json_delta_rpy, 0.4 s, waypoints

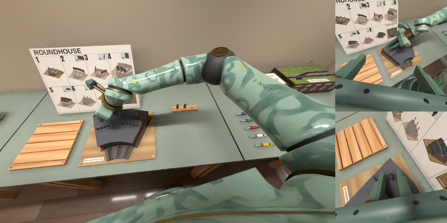R 492 182 86, 27 61 -74, 91 -41 0, 26. L 337 348 323, 54 -54 -64, -71 -70 -1, 110. Base. Camera 144 -19 474, 59 -16 -79, -25 -97 0

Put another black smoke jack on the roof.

{"right": {"position": {"x": -4.2, "y": -10.8, "z": 27.3}}, "left": {"position": {"x": -0.2, "y": -0.1, "z": 0.1}}}
